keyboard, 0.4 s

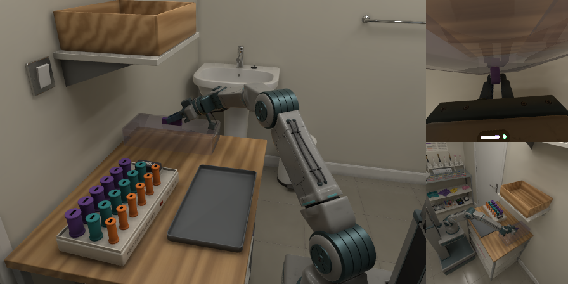R -160 518 1175, -86 47 19, -21 -1 -98, 14. Base. Camera 1450, 0 46 89, 100 -1 0

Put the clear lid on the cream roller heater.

> r78 s6 q6 x6
